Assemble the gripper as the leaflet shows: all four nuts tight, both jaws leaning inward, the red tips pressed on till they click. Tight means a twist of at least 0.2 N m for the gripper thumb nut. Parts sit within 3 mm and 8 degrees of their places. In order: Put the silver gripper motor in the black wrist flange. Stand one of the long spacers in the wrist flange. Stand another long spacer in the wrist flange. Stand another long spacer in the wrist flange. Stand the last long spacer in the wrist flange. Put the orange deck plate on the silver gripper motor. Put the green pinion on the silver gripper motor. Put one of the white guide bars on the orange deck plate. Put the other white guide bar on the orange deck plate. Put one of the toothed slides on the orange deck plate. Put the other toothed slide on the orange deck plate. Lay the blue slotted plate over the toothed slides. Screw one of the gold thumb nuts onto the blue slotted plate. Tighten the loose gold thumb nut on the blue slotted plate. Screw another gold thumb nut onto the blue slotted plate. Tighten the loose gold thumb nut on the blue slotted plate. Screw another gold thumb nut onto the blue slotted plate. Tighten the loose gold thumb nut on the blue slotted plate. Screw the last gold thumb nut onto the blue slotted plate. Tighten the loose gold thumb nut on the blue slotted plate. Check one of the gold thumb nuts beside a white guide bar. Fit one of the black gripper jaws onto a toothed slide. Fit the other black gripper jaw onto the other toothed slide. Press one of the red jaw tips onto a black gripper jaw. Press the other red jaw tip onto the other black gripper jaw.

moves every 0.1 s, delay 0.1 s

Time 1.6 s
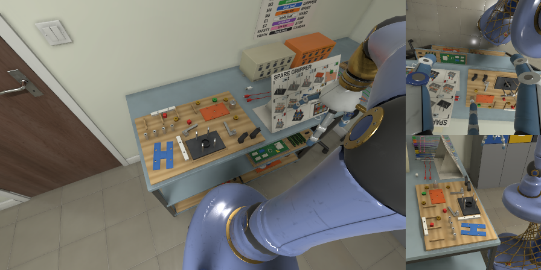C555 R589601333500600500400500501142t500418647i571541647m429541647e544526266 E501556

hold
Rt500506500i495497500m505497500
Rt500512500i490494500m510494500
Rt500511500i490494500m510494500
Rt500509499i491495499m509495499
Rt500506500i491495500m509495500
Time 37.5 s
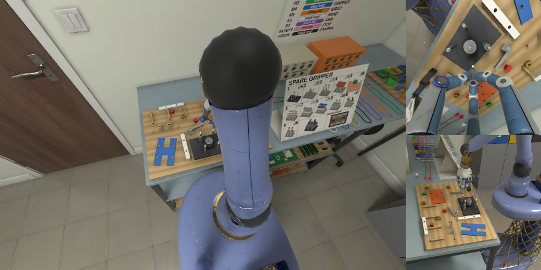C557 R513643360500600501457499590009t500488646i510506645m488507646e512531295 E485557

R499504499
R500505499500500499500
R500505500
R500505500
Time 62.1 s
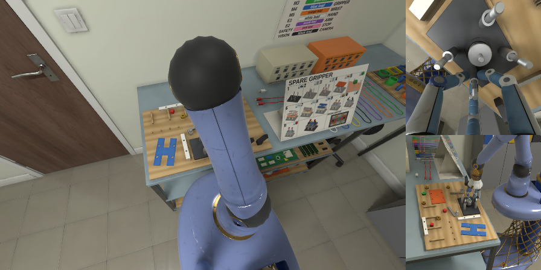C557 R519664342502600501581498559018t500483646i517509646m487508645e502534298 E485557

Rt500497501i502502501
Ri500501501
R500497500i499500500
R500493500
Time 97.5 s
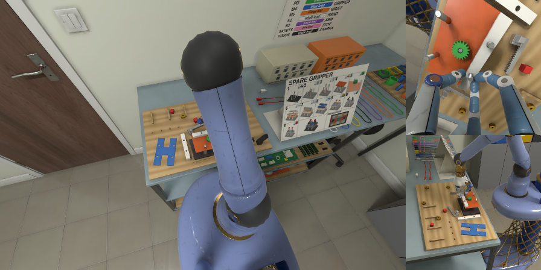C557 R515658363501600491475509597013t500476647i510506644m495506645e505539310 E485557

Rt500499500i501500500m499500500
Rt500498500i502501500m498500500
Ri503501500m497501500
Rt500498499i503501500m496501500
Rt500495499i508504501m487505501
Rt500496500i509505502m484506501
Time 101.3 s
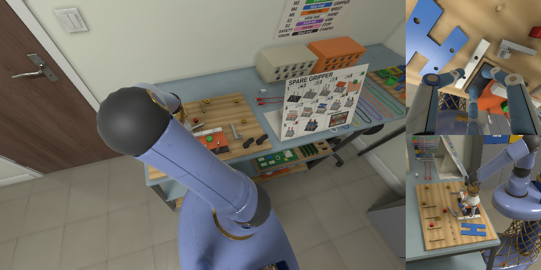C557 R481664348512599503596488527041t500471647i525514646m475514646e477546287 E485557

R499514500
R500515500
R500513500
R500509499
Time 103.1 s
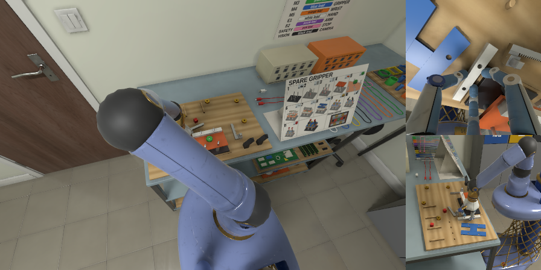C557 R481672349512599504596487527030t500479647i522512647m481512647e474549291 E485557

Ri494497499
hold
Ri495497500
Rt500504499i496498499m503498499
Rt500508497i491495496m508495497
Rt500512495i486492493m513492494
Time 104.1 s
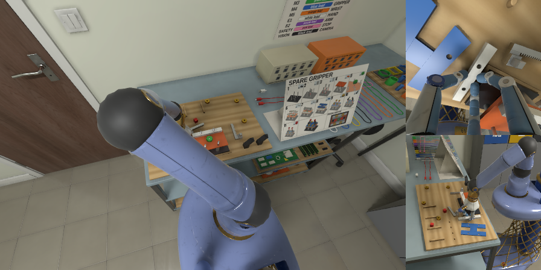C557 R481671348512599504596487527014t500480646i508509643m491509643e475549291 E485557

R500482500
R501475500
R501470500
R502467499500497500500
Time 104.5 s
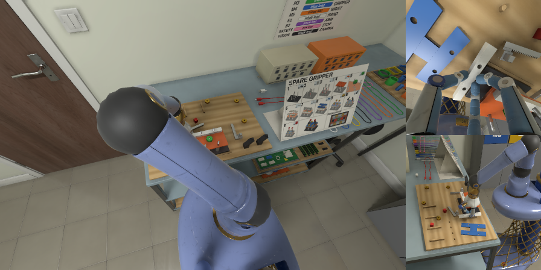C557 R481662348512599504596488527013t500481646i508510643m492510643e480544286 E485557

R505467499500493500500
R509471498499487500500
R513478497499480500500
R518484496499474500500
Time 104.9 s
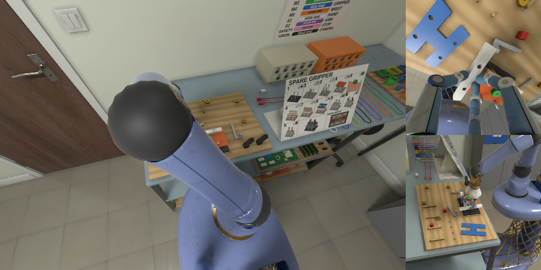C557 R484649348510599505590489541013t500481646i508510643m492510643e492535281 E485557

R521491496499468500500
R523496496499465501500
R524499495499464501500
R524500494499464500500
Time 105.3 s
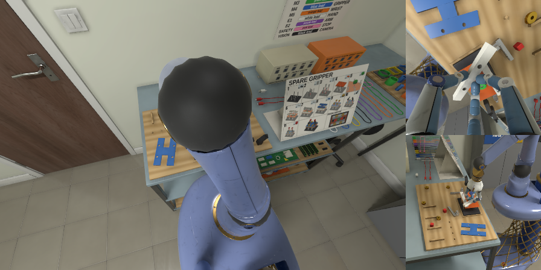C557 R493645346505600508560491579013t500481646i508509643m492510643e509529282 E485557

R524500494499464500500
R524499495499465500500
R523499496499466500500
R520500496499469499500
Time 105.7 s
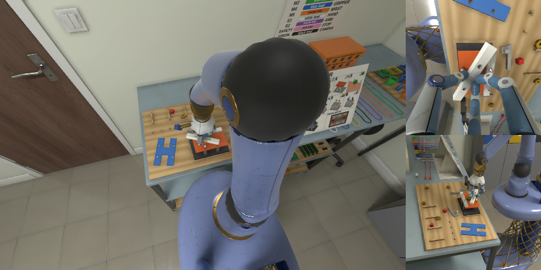C557 R504645344500600508510492599013t500482646i508509643m492510643e522526282 E485557

R516501497499474499500
R512502497499482499500
R507502498499489499500
R503502500500494499500
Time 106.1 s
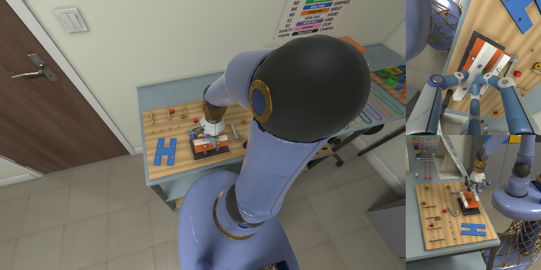C557 R510646342498600506476493597012t500482646i508509643m492509643e526526282 E485557

R501501500
R501500500
R501500500499500500500
hold
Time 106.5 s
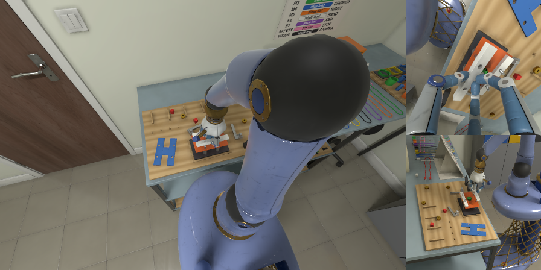C557 R511646342499600506472494596012t500482646i507509643m492509643e525526282 E485557

R500500500500500500500
hold
hold
hold
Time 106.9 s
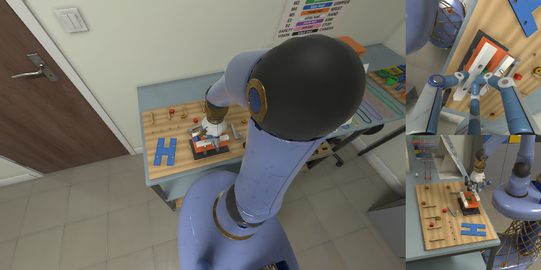C557 R511647342499600506472494596012t500482646i507509643m492509643e525526282 E485557

R500501499505500501500
R500502498509500503500
R501501497510500504500
R500500498506500502500
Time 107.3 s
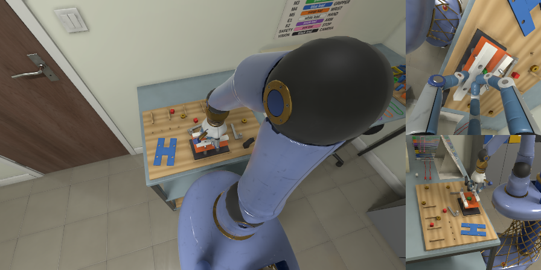C557 R511647342496599514472485595012t500482646i507509643m492509643e534526279 E485557

hold
hold
hold
hold
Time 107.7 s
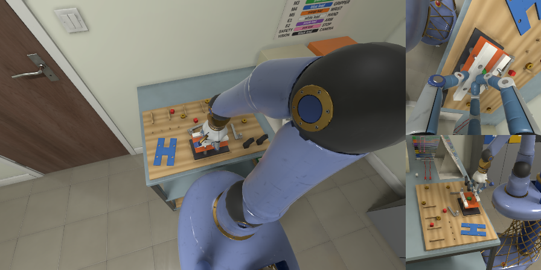C557 R511647341495598518473481594012t500482646i507509643m492509643e535526279 E485557

R500499500
R500498500
R500498500
R500498500
Re505500501
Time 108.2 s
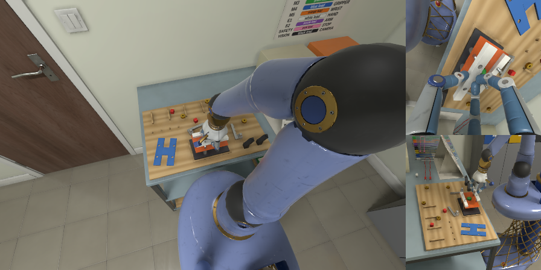C557 R511647341495598518473481594012t500482646i507509643m492510643e536526278 E485557

hold
hold
hold
R500499501501500500500
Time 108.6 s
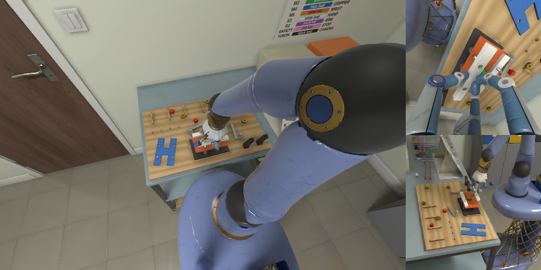C557 R511646341495598518473482594012t500482646i507510643m492510643e537526279 E485557

hold
R500500500
hold
hold
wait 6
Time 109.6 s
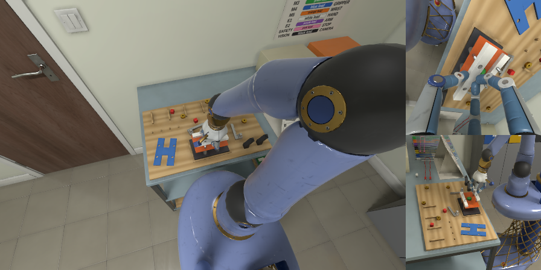C557 R511646342495598519473481594012t500482646i507510643m492510643e538526278 E485557

R500500501
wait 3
R500499500
hold
hold
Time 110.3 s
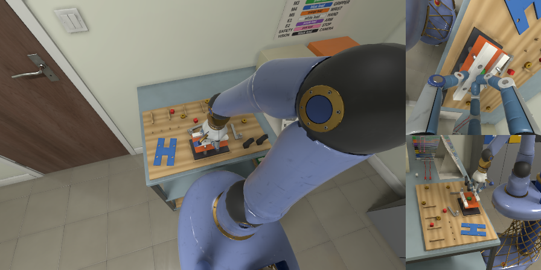C557 R511646342495598519473481594013t500482646i507510643m492510643e537526279 E485557

hold
hold
R500500500501500501500
hold
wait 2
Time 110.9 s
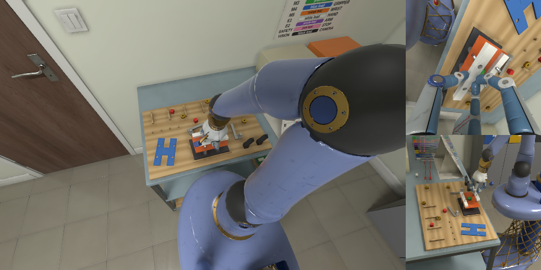C557 R510646342494598519473480594013t500482646i507510643m492510643e538526278 E485557

R499499502
R499499504 B497500501
R499500506 B494500501
R498500507 B492500500
R497500510 B490500500
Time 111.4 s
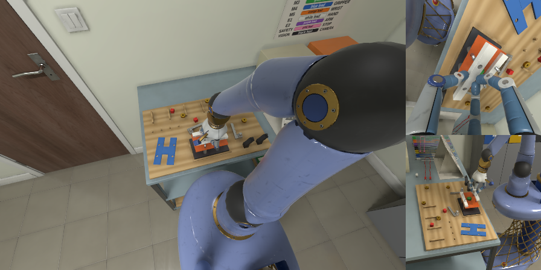C557 R510646344494598519473480594013t500482646i507510643m492510643e534526279 E485557

R496500512 B487500500
R496499513 B486500500
R496499514 B485500500
R497500514 B486500500
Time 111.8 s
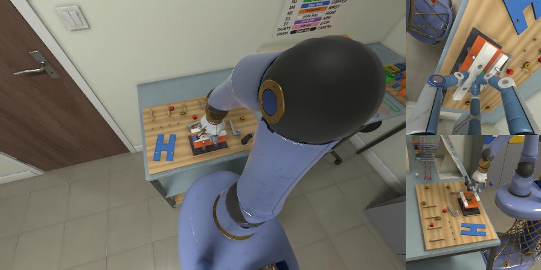C557 R508646349494598519473480594013t500482646i507510643m492510643e524526281 E485557

R497500512 B487500500
R497500511 B488500500
R498500509 B490500500
R498499507 B493500500
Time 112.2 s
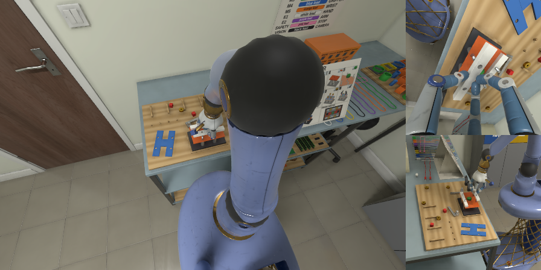C557 R507646354494598519473480594013t500482646i507510643m492510643e516528285 E485557

R499500505 B496500500
hold
hold
hold
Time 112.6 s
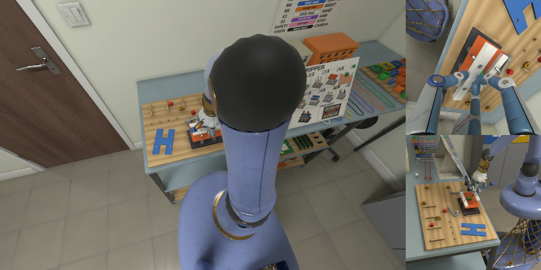C557 R507646356494598519473480594013t500482646i507510643m492510643e515528286 E485557

R501501498505500501500
R501503496508500502500
R501505495507500501500
R501506497505501500500
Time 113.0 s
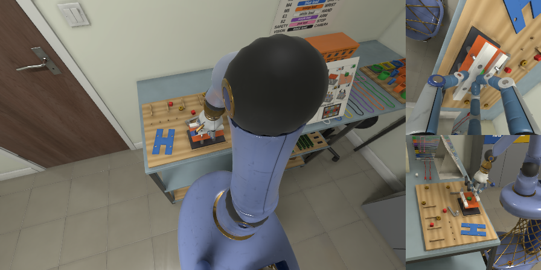C557 R507648355492596528473471592013t500482646i507510643m492510643e519527284 E485557

R501506499
R501506500
R500505501
R500504500
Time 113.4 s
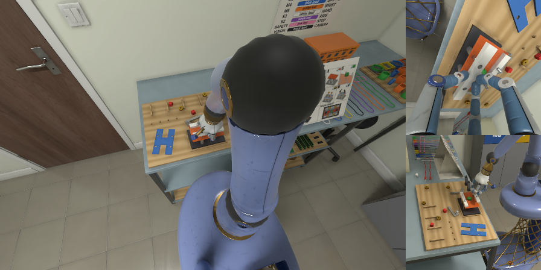C557 R507650355493595530474470592013t500482646i507510643m492510643e518527285 E485557

hold
hold
R500500500
hold
R500501500
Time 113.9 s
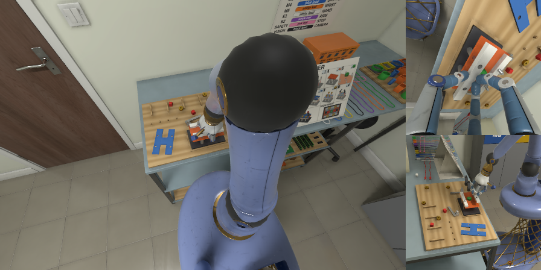C557 R507651355493595530474470592013t500482646i507510643m492510643e517528285 E485557

R499505500
R499509500
R500511501
R501510500500499501500
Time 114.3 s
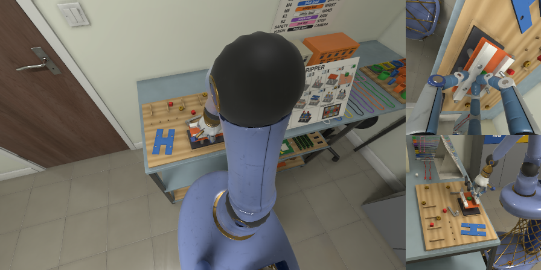C557 R507654355493595529474470592013t500482646i507510643m492510643e515529289 E485557

R501507500
R500504500
hold
hold
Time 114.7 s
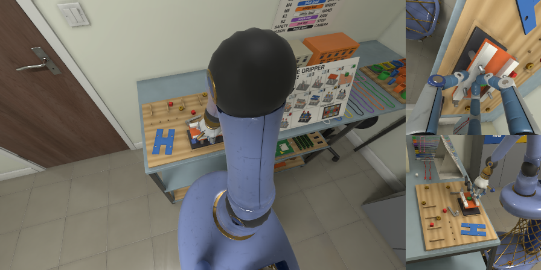C557 R507657355492595529473470591013t500482646i507510643m492510643e515529291 E485557

R500500500
hold
Rt500509496i496494497m503494497
Rt500505497i500496499m499497499
Rt500498500i508501502m492501502
Rt500493501i514504504m487504504
Rt500492501i515505504m486504504
Ri513503503m487503503
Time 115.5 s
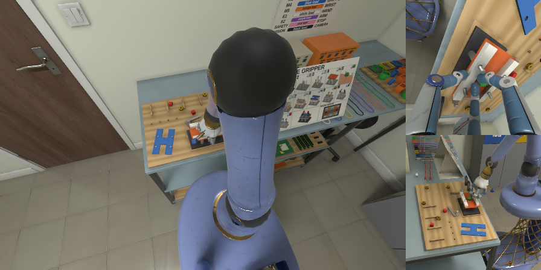C557 R507657355492595529473469591026t500477646i516512646m484512646e515529291 E485557

Ri506500500m495500500
Ri501499500
Rm501499500
R500496500t500501500m501500500
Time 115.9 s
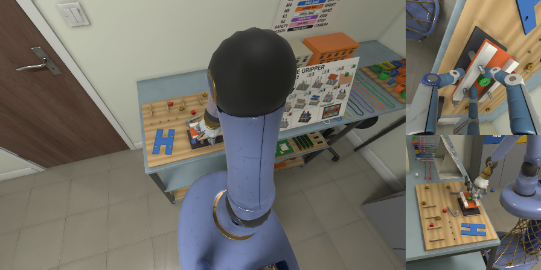C557 R507657355492595529473470591038t500473647i524513647m476513646e515529291 E485557

R500491500
R500484500
R500479500
R499479501500498500500
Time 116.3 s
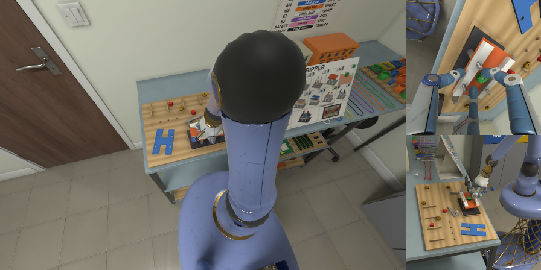C557 R507652355492595530473469591037t500474647i523513647m477513647e519527285 E485557

R497482504499494499500
R494489508498487498500
R491495511497480498500
R487498515495472498500
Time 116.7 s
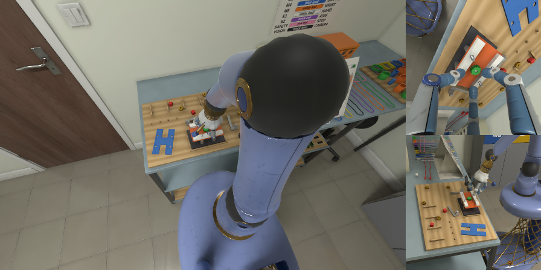C557 R505645357489596526460472587037t500474647i523513647m477513647e520527285 E485557

R484499519495466497500e470510524
R482500520495464496500
R481500520496462495500
R482500520497462495500
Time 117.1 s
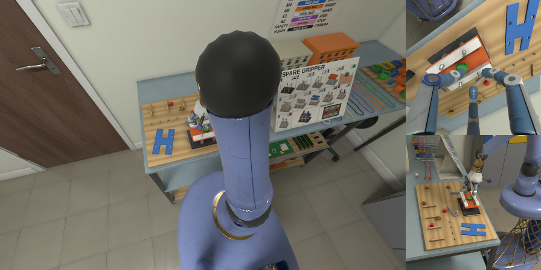C557 R498645365485598511420482558037t500474647i523513647m477513647e508532296 E485557

R482500520498462494500
R481502520499462494500
R481505519499462494500
R483511518500464494500
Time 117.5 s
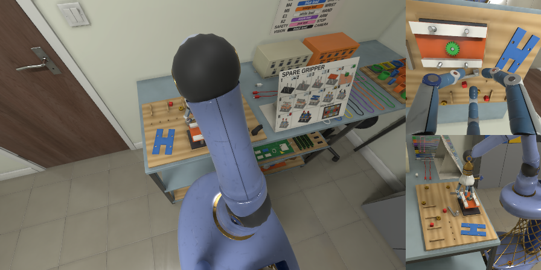C557 R489646373491600500400491504037t500474647i523513647m477513647e500539307 E485557

R484516517502468495500e483517518
R487519514502474496500
R490519509502481497500
R494514505501488499500
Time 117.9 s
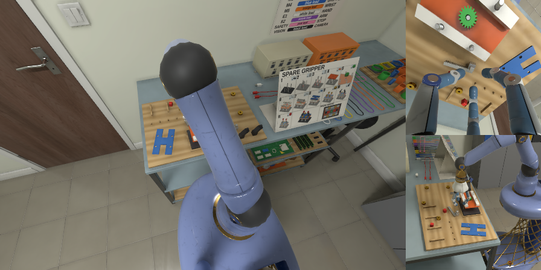C557 R483653379499600498408499460037t500474647i523513647m477513647e494546314 E485557

R497508503501495500500
R499504501501498500500
hold
hold
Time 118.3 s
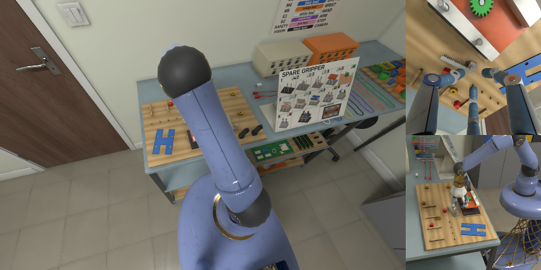C557 R482657380500600499412500452037t500474647i523513647m477513647e493547315 E485557

hold
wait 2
R501500501
hold
R501500500
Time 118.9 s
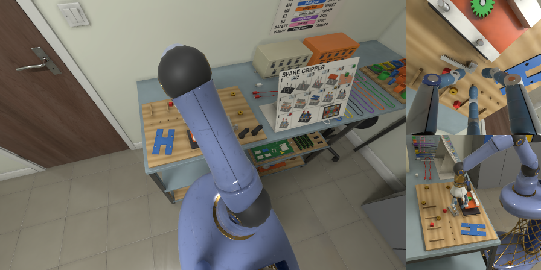C557 R482657381500600500412500452037t500474647i523513647m477513647e493547315 E485557

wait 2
R499504500t500503500i497498500m502499500
R498509501t500505500i496498500m504497500
R498513501t500501500i498499500m501499500
R498515501500500499500t500504499i494496498m506496498
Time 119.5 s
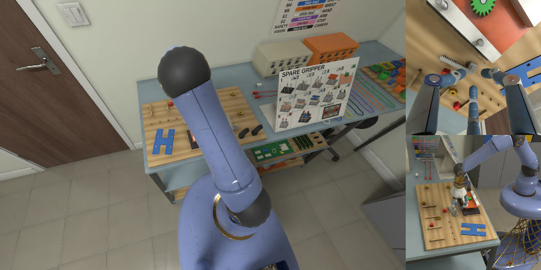C557 R482660381500600500412500452031t500477647i520512647m479512647e493549317 E485557

R499516500t500501500i498499500m502499500
R500516500t500503499i496498498m504498499
R500513500t500500501i501501501m499501501
R500508500
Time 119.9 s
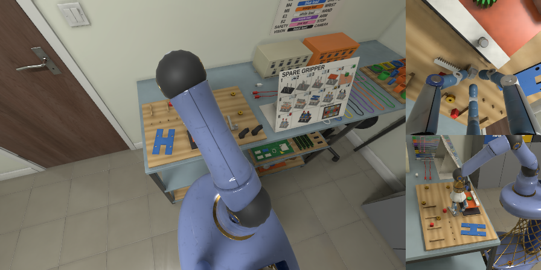C557 R481667381501600499412501452024t500479646i517510646m483510646e491552319 E485557

Ri502501501m499501501
hold
R500500500
hold
Rt500504500i497498500m503498500
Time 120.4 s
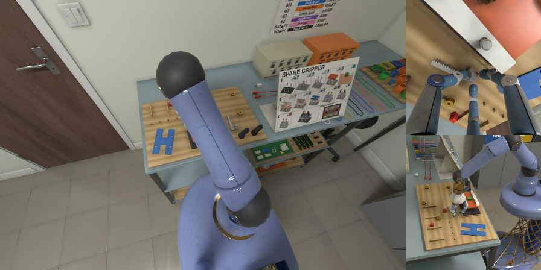C557 R481668381501600500412500452027t500479647i519511647m481511647e491552320 E485557

Rt500506500i495497500m505497500
Rt500506500
Rt500506500i495497500m505497500
Rt500501500i495497500m505497500
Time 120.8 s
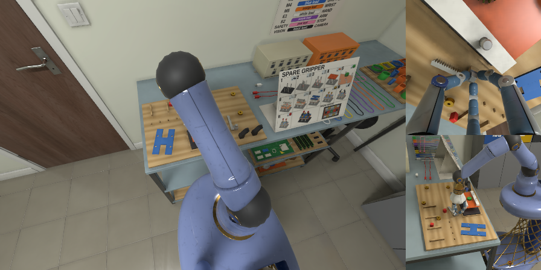C557 R481668381501600500412501452016t500485648i514508647m486508647e491552320 E485557

Rt500500499i499499500m505497500
Rm505497500
R500500500i500500499m505497500
Rt500503499i495497498m503498498
Rt500507497i490494495m507496495
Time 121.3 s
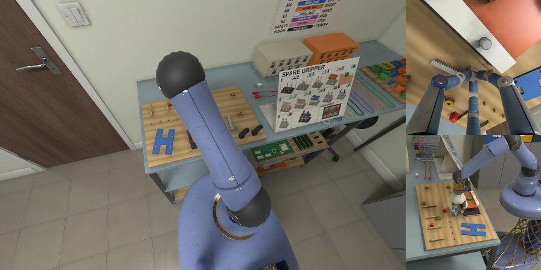C557 R481668381501600500412500452012t500484647i514508647m491505648e491552320 E485557

Rt500510496i487493494m510494493
R500496500t500509496m511494493
R500491500
R500484500
R500477499e502490489
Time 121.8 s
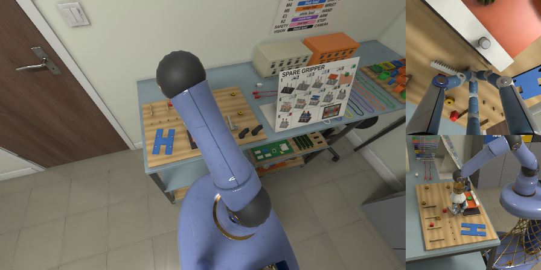C557 R481666381501600499412500452011t500485647i514508648m491506647e492550318 E485557

R502469496500501500500t500509496i487493493e504486484
R504466491500503500500t500510495i486492492m513492492
R508465483500505501500t500511495i484491491m514492491
R511466474499508501500t500511494i483491490m515491490
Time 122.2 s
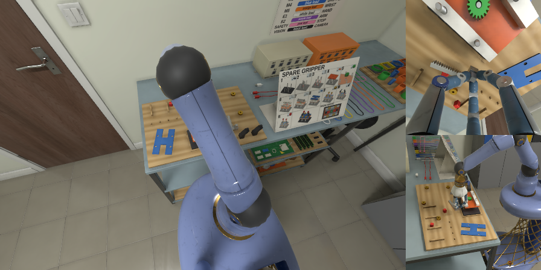C557 R482652378500600500411500455011t500486647i514507648m491506647e496542310 E485557

R514472467499510501500
R516479464499511501500
R513491470499509501500
R509501478498506500500
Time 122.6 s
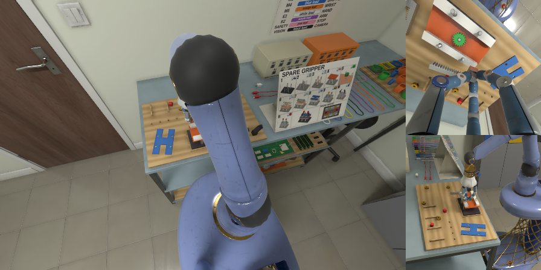C557 R488641365497600500405497469011t500486646i514507648m491506647e505533297 E485557

R505505488498503500500
R502505496500502500500
R501503499
R500501500499500499500
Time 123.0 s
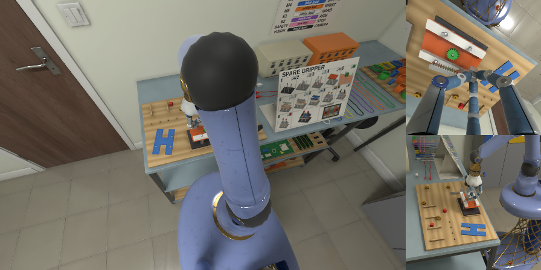C557 R490644360497600499404497473011t500486646i514507648m491506647e506532296 E485557

hold
R500499500500500500500
hold
hold
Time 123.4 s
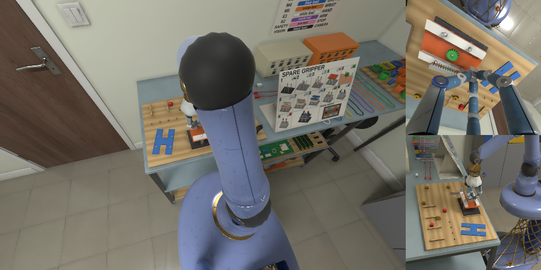C557 R490644360497600498404497473011t500486646i514507648m491506647e506533296 E485557

hold
R501504500499502501500
R502509500499504503500
R502512500499503503500
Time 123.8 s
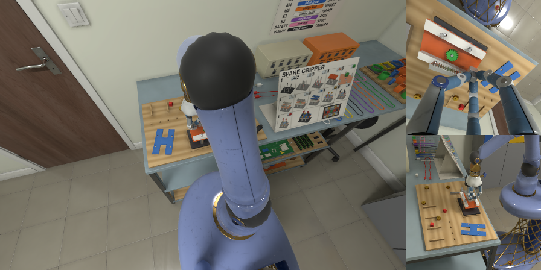C557 R491645360496600497403496475011t500486646i514507648m491506647e506533298 E485557

R501512499499502501500
R500509499
R500506500
R501506500e495503502
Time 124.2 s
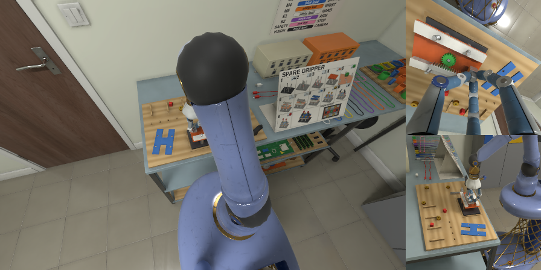C557 R491650360494600496403494478011t500486646i514507648m491506647e504535300 E485557

R500506500e495503502
R500505500e497502503
R500504500e498501502
Re499501501
